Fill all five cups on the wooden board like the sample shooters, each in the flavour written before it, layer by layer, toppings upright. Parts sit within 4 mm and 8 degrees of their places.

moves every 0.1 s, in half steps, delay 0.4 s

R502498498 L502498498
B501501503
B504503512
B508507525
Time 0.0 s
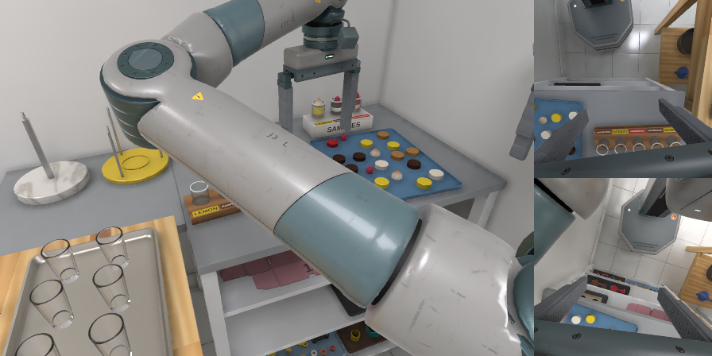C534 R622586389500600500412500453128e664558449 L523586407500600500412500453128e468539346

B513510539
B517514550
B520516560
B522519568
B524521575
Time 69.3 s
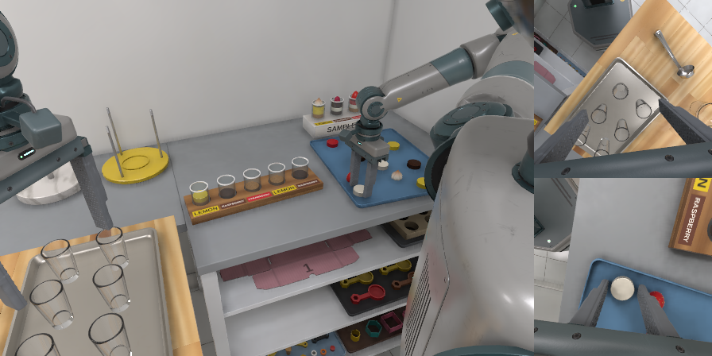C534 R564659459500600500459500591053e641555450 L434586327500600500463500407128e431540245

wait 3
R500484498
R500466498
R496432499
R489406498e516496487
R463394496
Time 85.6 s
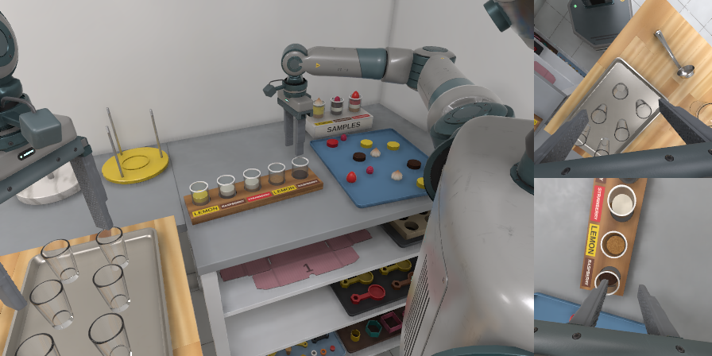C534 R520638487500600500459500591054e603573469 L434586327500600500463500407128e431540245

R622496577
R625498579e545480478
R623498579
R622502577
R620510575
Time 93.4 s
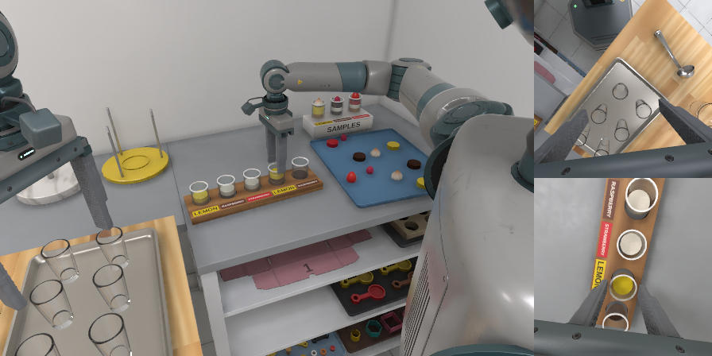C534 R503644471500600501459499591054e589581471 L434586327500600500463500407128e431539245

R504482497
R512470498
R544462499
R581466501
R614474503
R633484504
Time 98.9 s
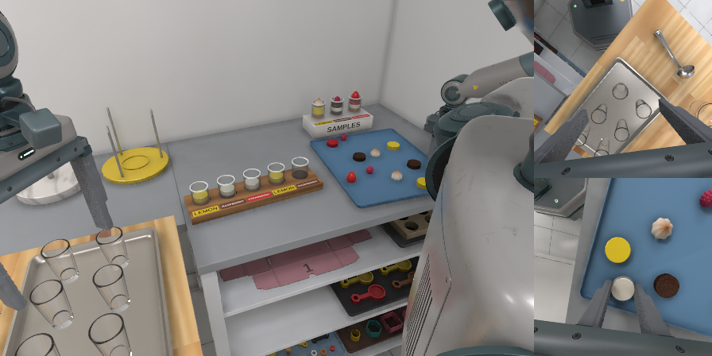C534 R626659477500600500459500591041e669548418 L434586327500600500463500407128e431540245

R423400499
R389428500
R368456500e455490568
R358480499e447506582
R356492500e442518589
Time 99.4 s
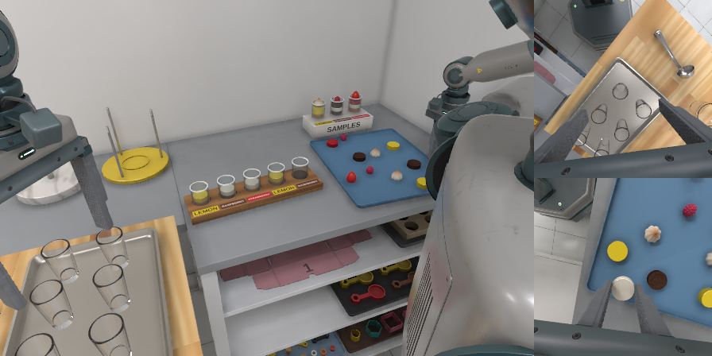C534 R624645477500600500459500591041e670543414 L434586327500600500463500407128e431540245

R356496500
R354496498
R354498498
R354498498
R354498500e412556592
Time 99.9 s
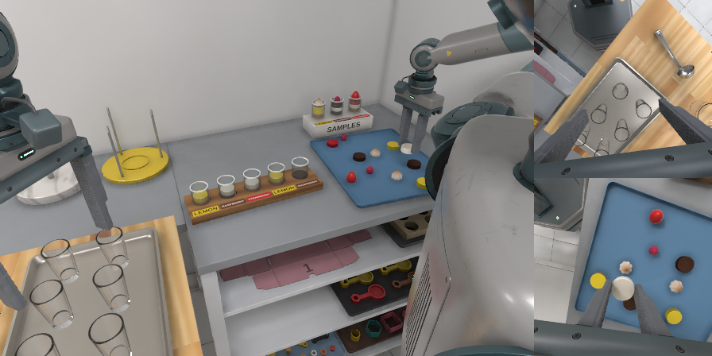C534 R598635478501600500459500591041e660540427 L434586327500600500463500407128e431540245

R356498500500500502500e407568588
R354498500
R354498500
R354498500
R358498499
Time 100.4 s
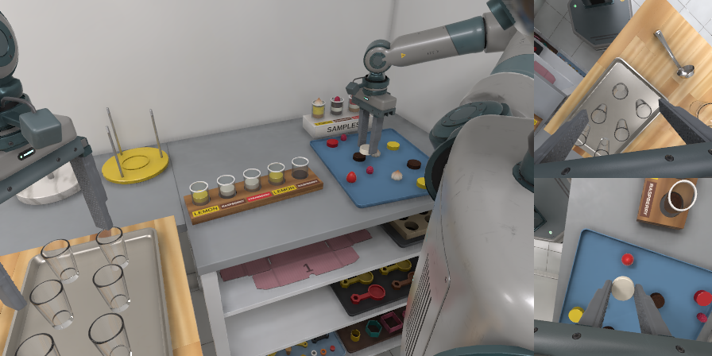C534 R567635478501600500459500591041e643547446 L434586327500600500463500407128e431540245

R374502499
R394508497
R427514498
R457518497
R483514497
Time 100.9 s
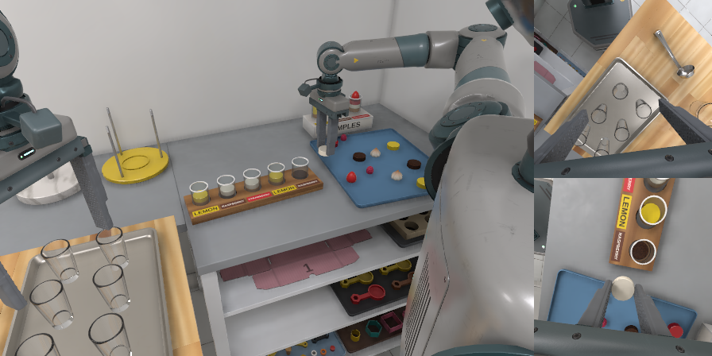C534 R537635478500600500459501591041e620563463 L434586327500600500463500407128e431540245

hold
R500500498
hold
hold
hold
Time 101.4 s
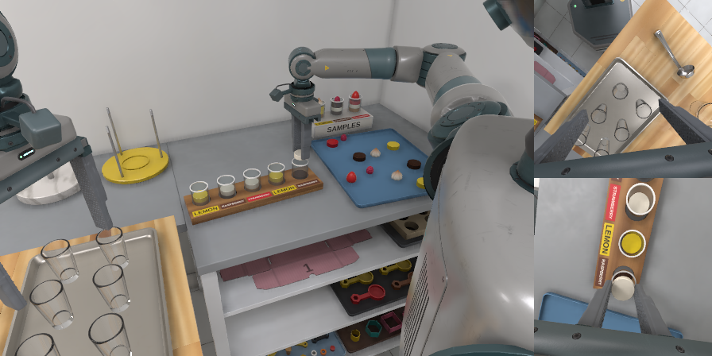C534 R522638478500600500459500591041e606573468 L434586327500600500463500407128e431539245

R502504498
R502510500
R502518500
R500520498
R499518496
R499512496
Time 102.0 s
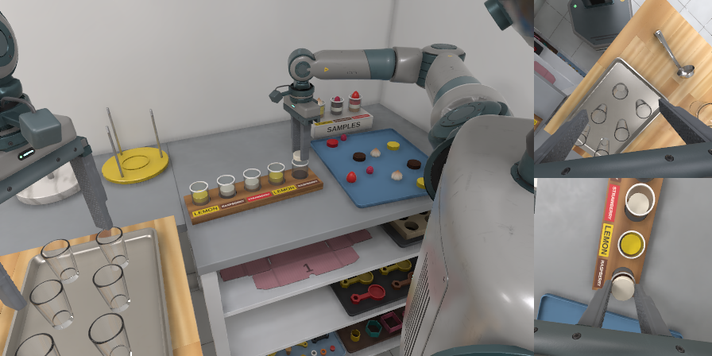C534 R521639478500600500459500591041e606573468 L434586327500600500463500407128e431540245

R502506498
R502502498500500500513
hold
hold
hold
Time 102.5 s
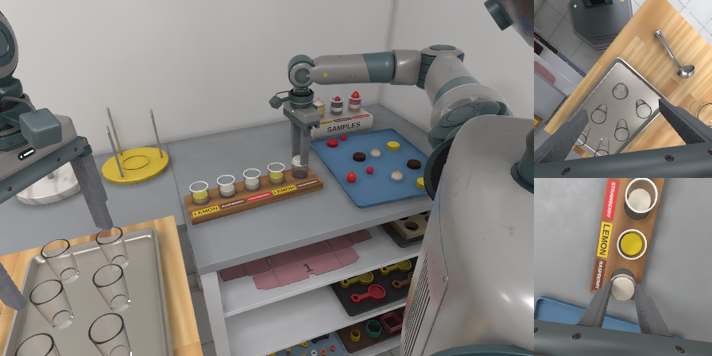C534 R521643478500600500459500591041e606573468 L434586327500600500463500407128e431540245

hold
hold
R504482499
R513468504
R544460521
R582466539
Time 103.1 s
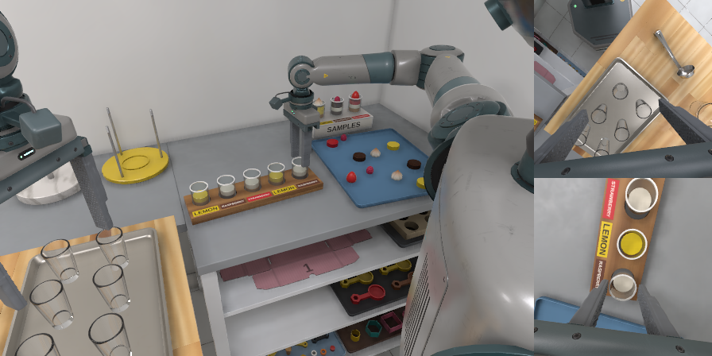C534 R521644478500600500459500591054e606574468 L434586327500600500463500407128e431539245

R613476556
R626486562
R631492565e584442460
R631496567e576450459
R633496567
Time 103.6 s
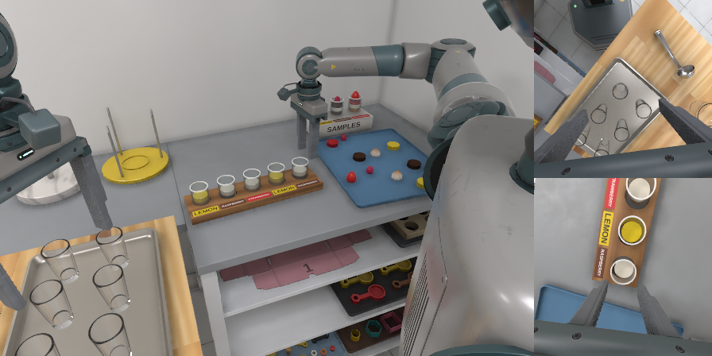C534 R529638483500600500459500591054e611570467 L434586327500600500463500407128e431539245

R633498567
R633496567
R633496567
R633496569502500500500
R633498567e534490474
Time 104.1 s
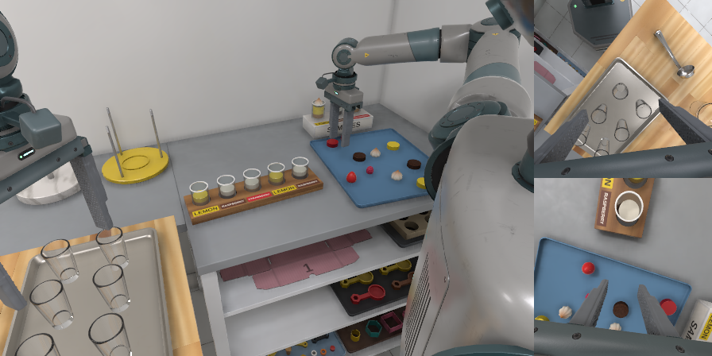C534 R556638497500600499459500591054e629557458 L434586327500600500463500407128e431540245

R633502567e525496482
R631510565e518502487
R624530562e508512497
R611552557
R580572541
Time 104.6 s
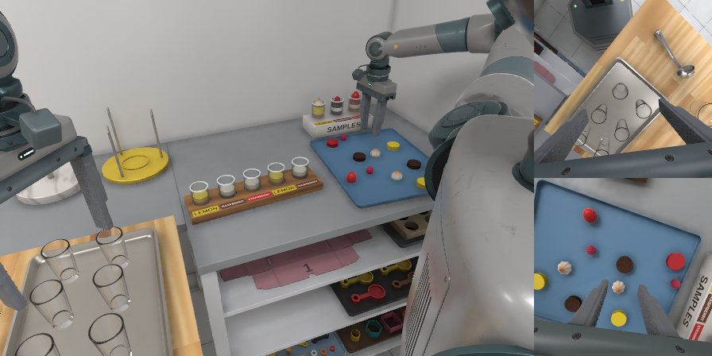C534 R583638512499600500459500591054e639550451 L434586327500600500463500407128e431540245

R549582524
R520572509
R508550501
R502526498
hold
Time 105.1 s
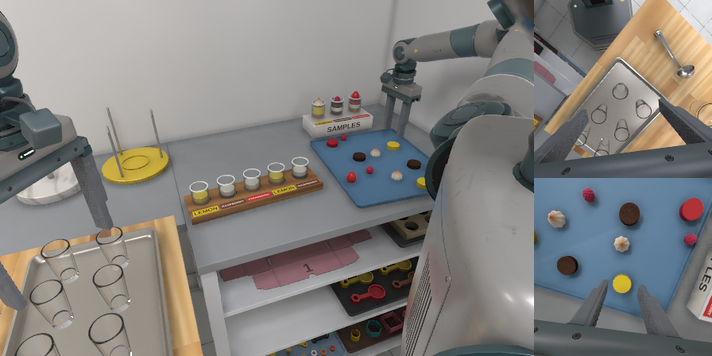C534 R606647524499600499459500591054e641553450 L434586327500600500463500407128e431540245

hold
R502498498
hold
hold
R501504496
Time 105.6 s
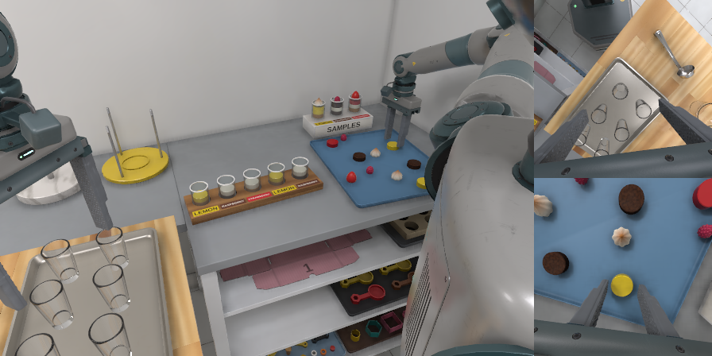C534 R607656525500600500459500591054e638556452 L434586327500600500463500407128e431540244

R501510494
R499516494
R499514496
hold
R502502498
hold
R502498498500500500485
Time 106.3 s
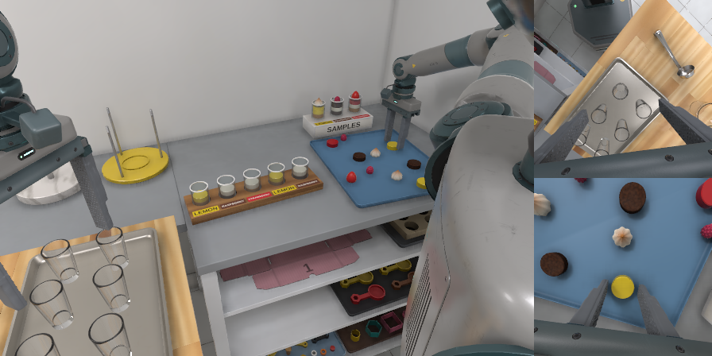C534 R607658524500600500459500591054e638556452 L434586327500600500463500407128e431540245

hold
hold
hold
hold
hold
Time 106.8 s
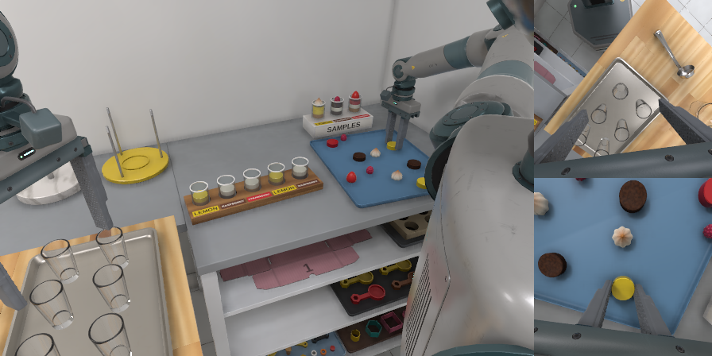C534 R607659524500600500459500591041e638556453 L434586327500600500463500407128e431540245

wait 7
R502482498
R500462498
R497426494
R486398490
R462390478
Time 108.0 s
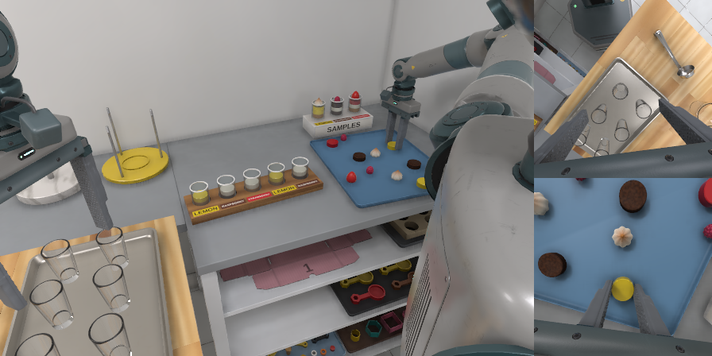C534 R607659524500600500459500591039e638556453 L434586327500600500463500407128e431540245

R431400463
R400428450e498486498
R383454443
R374478440
R372490436
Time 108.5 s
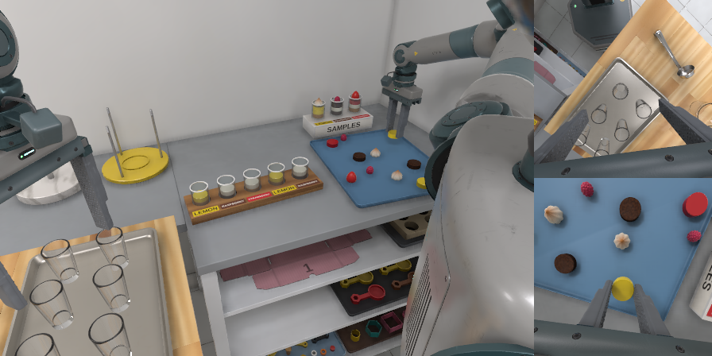C534 R605645523500600500459500591039e641551450 L434586327500600500463500407128e431540244

R370496437
R369498435
R371498434
R370498437
R370498437
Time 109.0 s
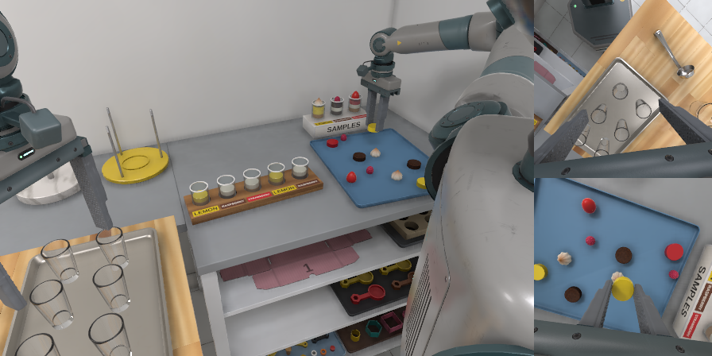C534 R582635512501600500459500591039e638550451 L434586327500600500463500407128e431540245

R370498437
R369498435
R371496434
R370496437
R370496437
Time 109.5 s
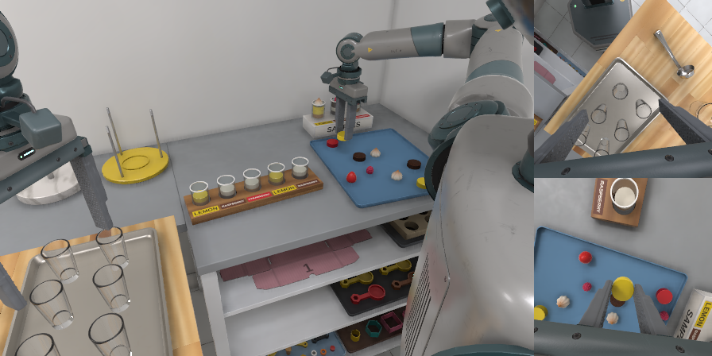C534 R555635499501600500459500591039e628556458 L434586327500600500463500407128e431540245

R370498437
R369498435e377572527
R369498435e368564520
R369496435e362556513
R370496437e359552505
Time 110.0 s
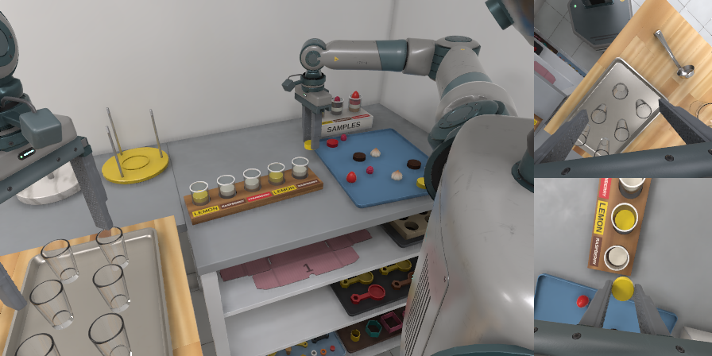C534 R527635486500600500459500591039e610570467 L434586327500600500463500407128e431539245

R370498437e362544499
R370498437e361540491
R372498436e358522485
R371496434e363508480
R371498434e366492476
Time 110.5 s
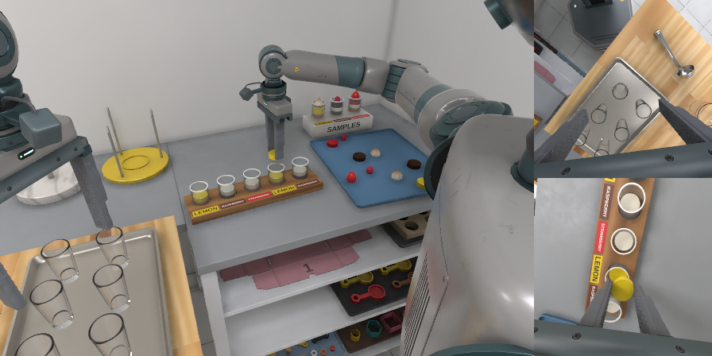C534 R500635474501600500459500591039e584583471 L434586327500600500463500407128e431539245

R371496434e369482471
R374496438
R387502444
R405508453
R436516468
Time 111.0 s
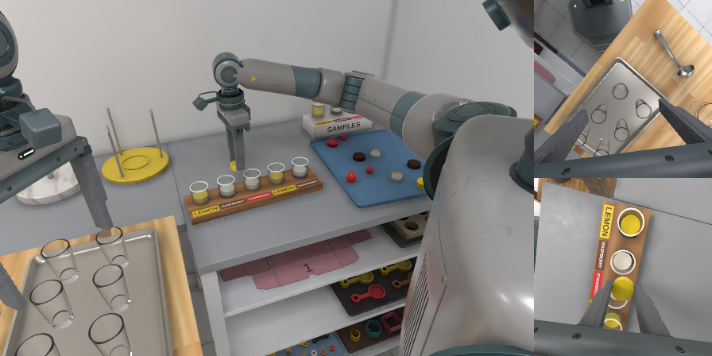C534 R473636461501600500459501591039e555587468 L434586327500600500463500407128e431539245

R464518480
R486514490
hold
hold
hold
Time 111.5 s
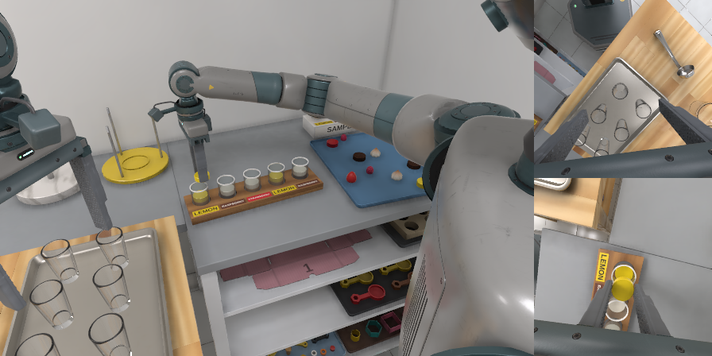C534 R450637450501600500459501591039e533586460 L434586327500600500463500407128e431539245

hold
R502504500
R502510500
R502518500
R502520498
R502516498
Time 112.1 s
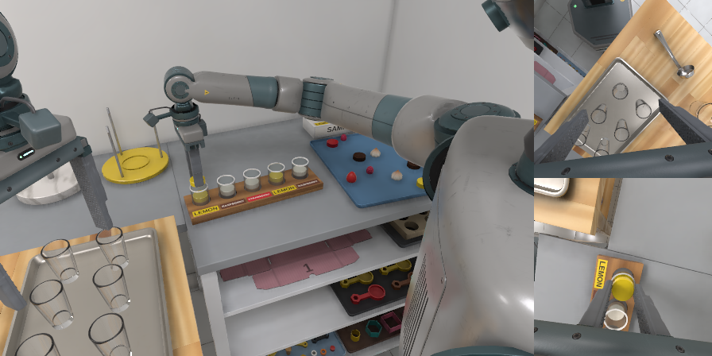C534 R448639449500600500459500591039e532587460 L434586327500600500463500407128e431539245

R502512498
hold
R502502498500500502515
hold
hold
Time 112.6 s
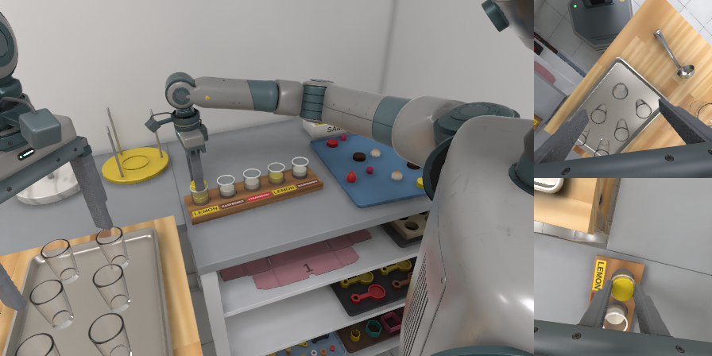C534 R448643449500600500459500591039e532589460 L434586327500600500463500407128e431539245

hold
hold
hold
R504482499
R512470502
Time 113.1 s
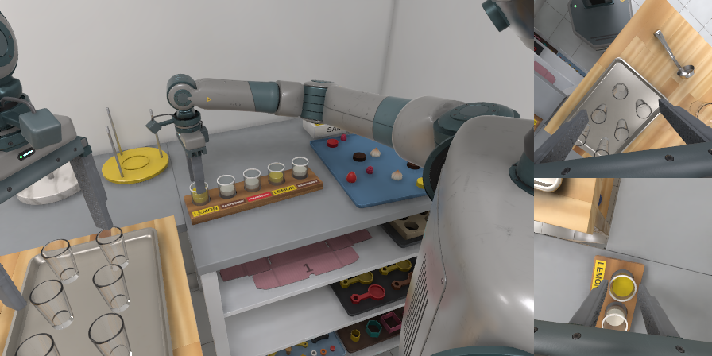C534 R448644449499600500459500591054e533589460 L434586327500600500463500407128e431539245

R541462515
R576466532
R607474547
R623484555
R629492556500500498500
R629496556
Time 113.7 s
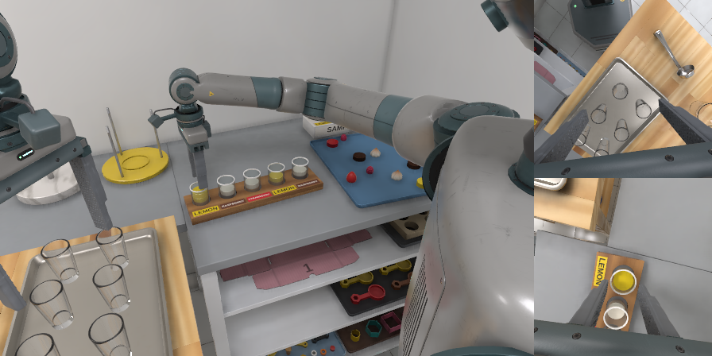C534 R452640450499600500459500591054e534588461 L434586327500600500463500407128e431539245

R629496556
R629498556
R631496557
R631496557
R631496557
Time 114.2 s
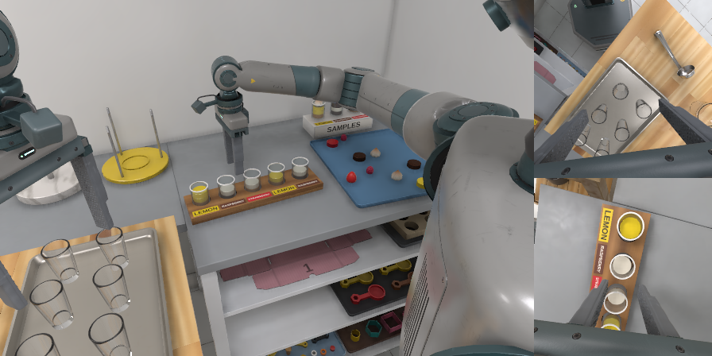C534 R477637462499600500458499591054e558585469 L434586327500600500463500407128e431539245

R629498556
R629496556
R629496556
R631496555
R631496555
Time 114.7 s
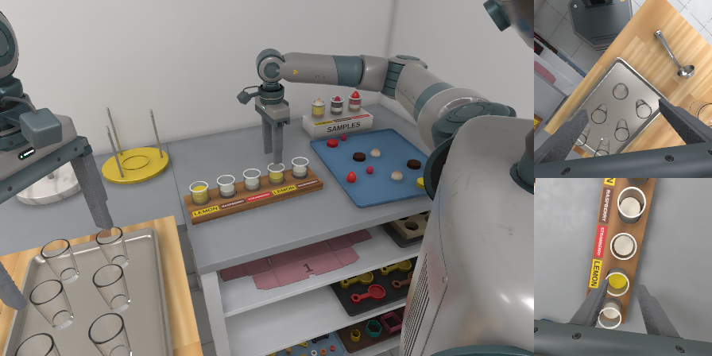C534 R503637475499600500458500591054e586580471 L434586327500600500463500407128e431539245

R629496557
R629496557
R629496557
R629498556e575458461
R629502556e567468462
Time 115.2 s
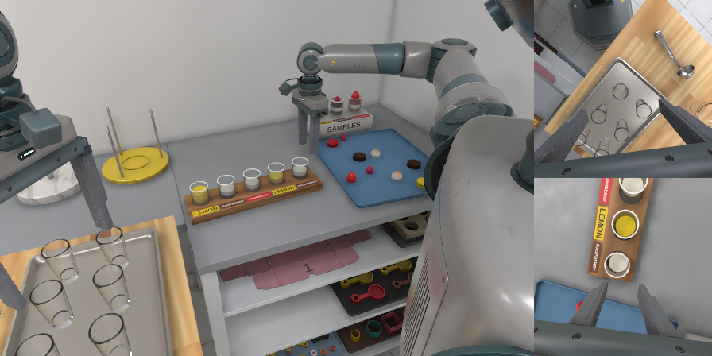C534 R530637487500600500458500591054e611570467 L434586327500600500463500407128e431540245

R627512554
R620534551
R605556545
R574574530
R541578517
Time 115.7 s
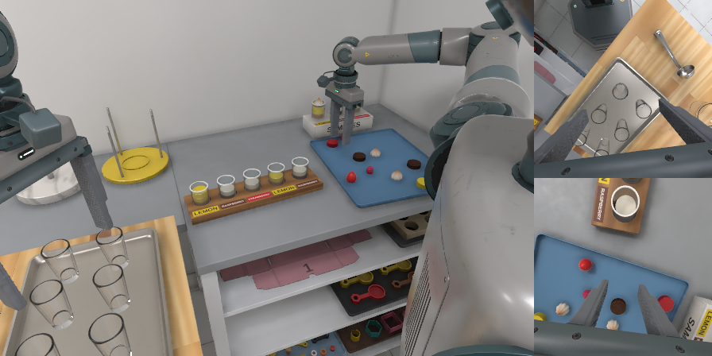C534 R557637499500600500459500591054e629560458 L434586327500600500463500407128e431540245

R517566505
R506546501
R504524497
hold
hold
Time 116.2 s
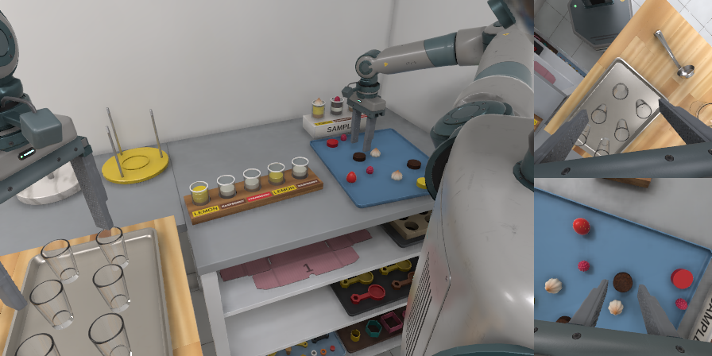C534 R573651507500600500459500591054e636556454 L434586327500600500463500407128e431540245

hold
hold
hold
hold
R500496498
hold
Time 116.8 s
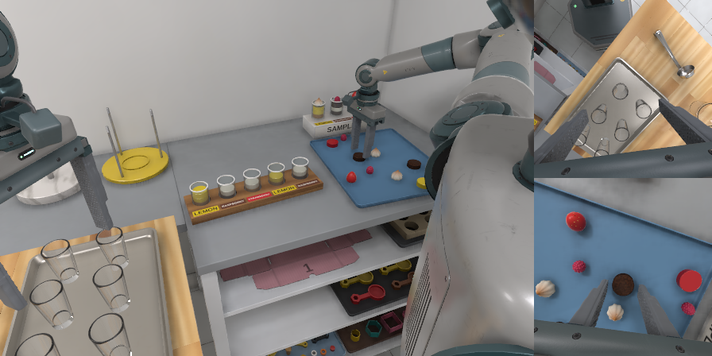C534 R574655507500600500459500591054e634557455 L434586327500600500463500407128e431540245

hold
R498506498
R497514496
R499520496
R502518498
R502510498
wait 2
R502498498500500498485
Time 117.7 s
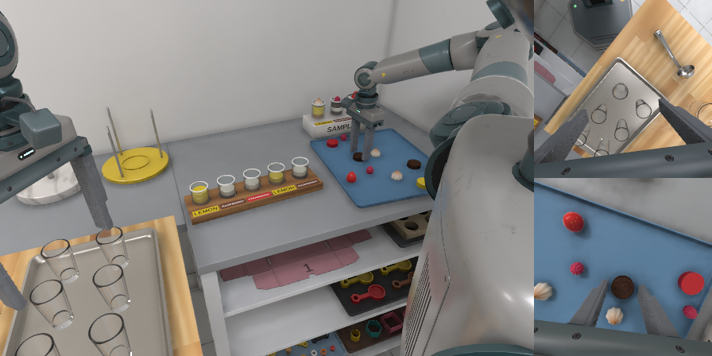C534 R573658507500600500459500591054e634558456 L434586327500600500463500407128e431540245

hold
R500498498
hold
hold
hold
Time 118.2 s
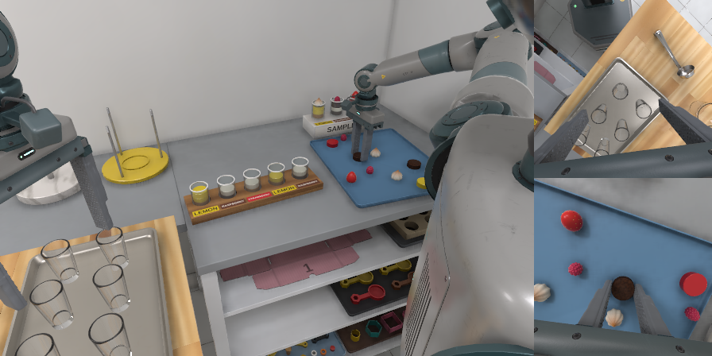C534 R574659507500600500459500591040e633558456 L434586327500600500463500407128e431540245

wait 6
R502482498
R500460498
R495424495
R486398490
R458390477
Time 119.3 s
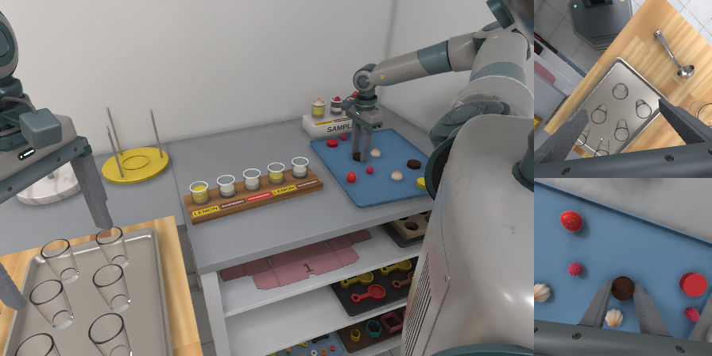C534 R573659507501600500459501591039e633558456 L434586327500600500463500407128e431540245

R429400463
R398430448
R381456441
R370480437
R367490435
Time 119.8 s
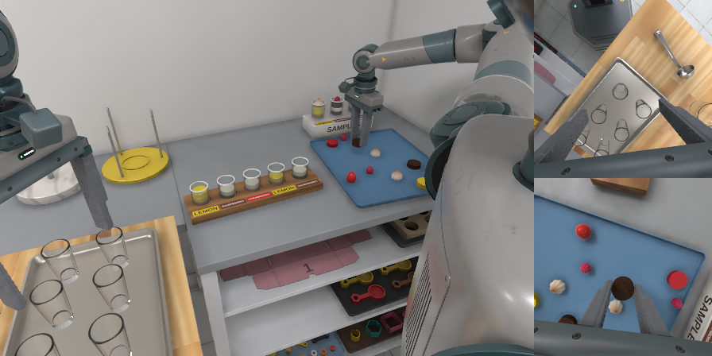C534 R570643505501600500459500591039e635555454 L434586327500600500463500407128e431540245

R367496435
R369498435
R369498435500500502500
R367498433
R367496433
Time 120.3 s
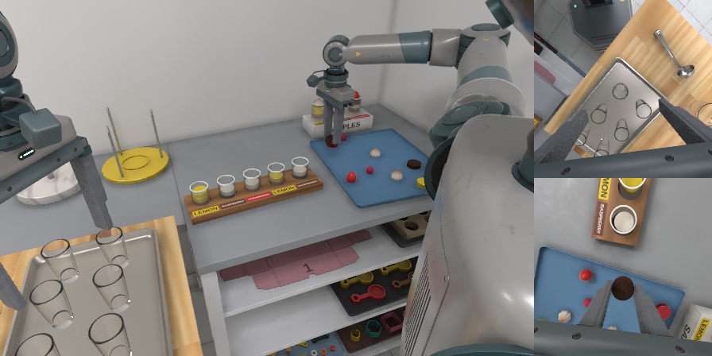C534 R544635494501600500459500591039e625561461 L434586327500600500463500407128e431540245

R367498433e370556526
R367498435e369544520
R367498435e364540513
R367496435
R367496433
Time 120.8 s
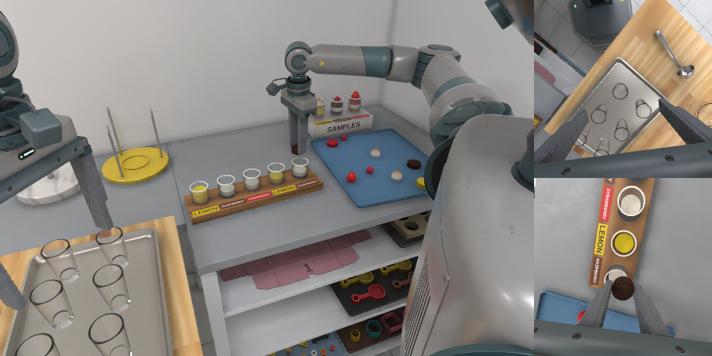C534 R517635480501600500459500591039e603573469 L434586327500600500463500407128e431539245

R369496435
R374498436
R385502442
R402508449
R433514465
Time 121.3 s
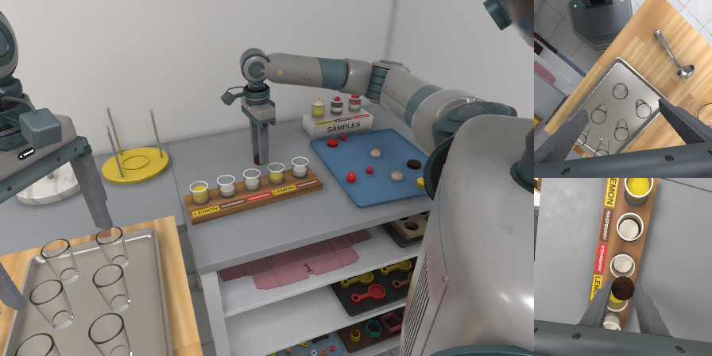C534 R489635467501600500459500591039e575582471 L434586327500600500463500407128e431539245

R462516478
R484512490
R495506495500500502500
hold
hold
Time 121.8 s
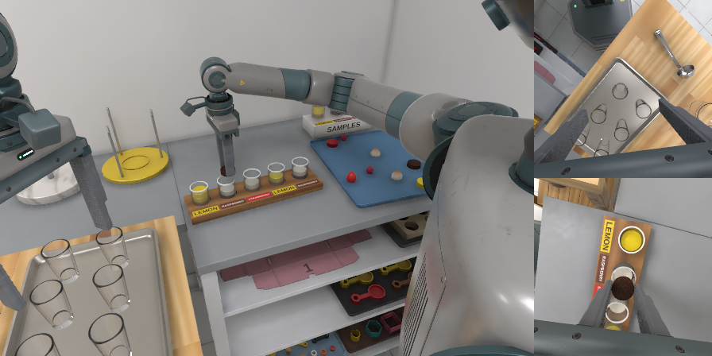C534 R468637457501600500459501591039e551587467 L434586327500600500463500407128e431539245

R502498498
hold
hold
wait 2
R504498497
hold
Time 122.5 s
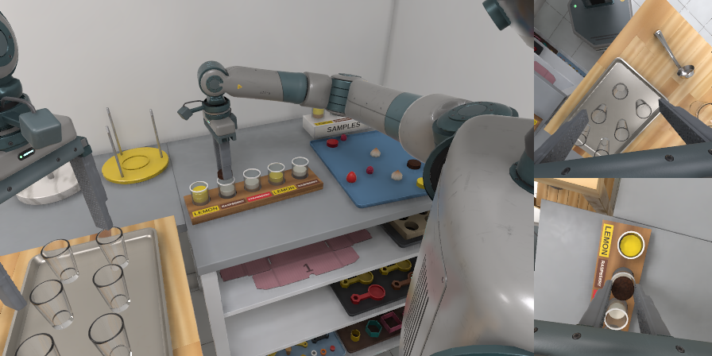C534 R467639456500600500459500591039e550588466 L434586327500600500463500407128e431539245

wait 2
R500502498
R500510498
R500518498
R502522498
R502518498
R502512498
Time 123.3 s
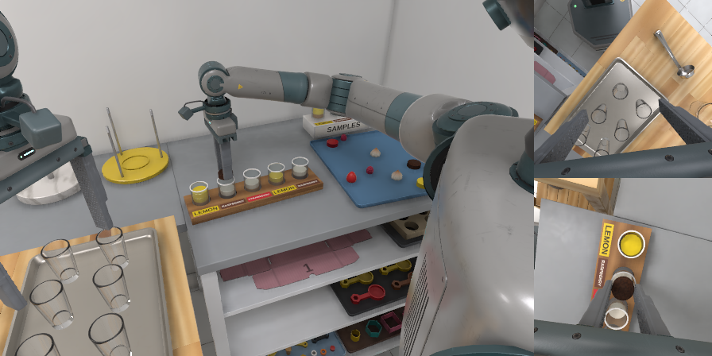C534 R467639456500600500459500591039e550588466 L434586327500600500463500407128e431539245

hold
R501500496500500502515
hold
hold
hold
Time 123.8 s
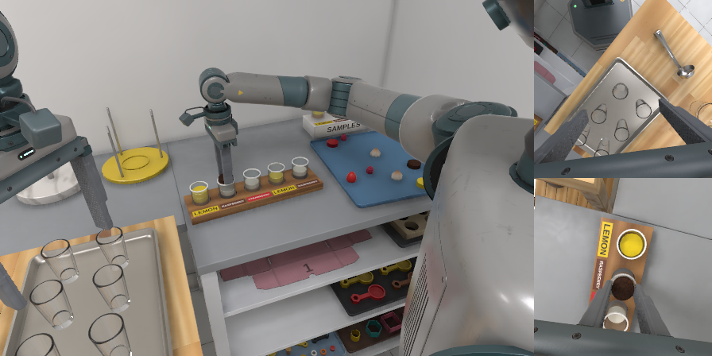C534 R467643456500600500459500591039e550590466 L434586327500600500463500407128e431539245

hold
hold
R504484499
R509470507
R535462529
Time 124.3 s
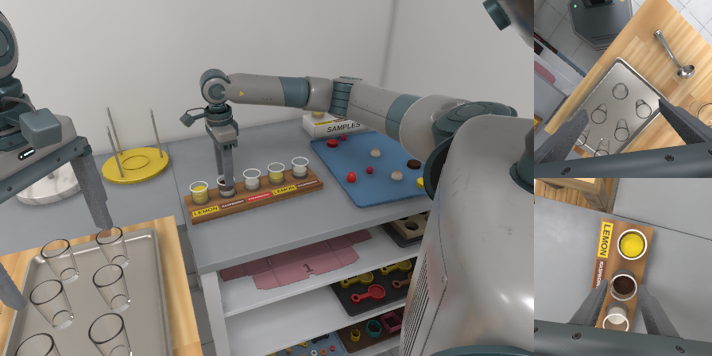C534 R467643456499600500459500591054e551590466 L434586327500600500463500407128e431539245

R564466554500498500500
R592478576500492500500
R606486586500486500500
R610492589500478500500
R609494591502474498500
R609496591502468498500
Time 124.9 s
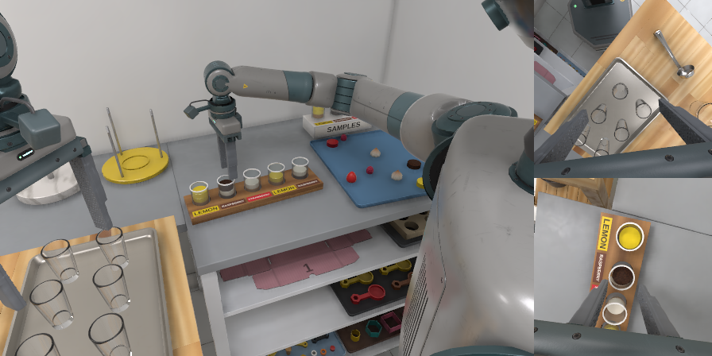C534 R471639460499600500458500591054e555587468 L434586327500600500463500407128e431539245

R609496591502466498500
R611496591500464500500
R611496591500462500500
R611496591500460500500
R611496591502458500500
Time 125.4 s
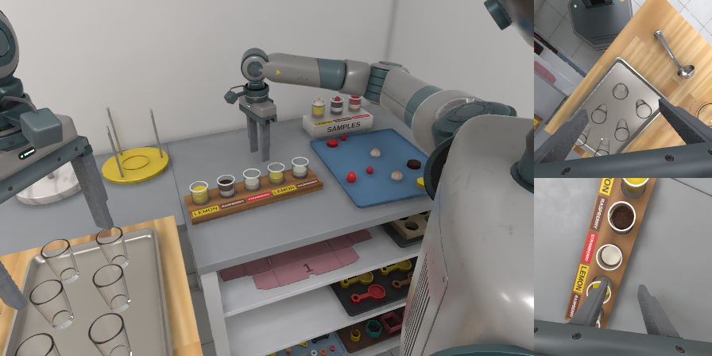C534 R493637479500600500445500584054e577582471 L434586327500600500463500407128e431539245

R609496591502460500500
R609496591502460498500
R609496591500462498500
R611498593502462498500
R611502591502464500500
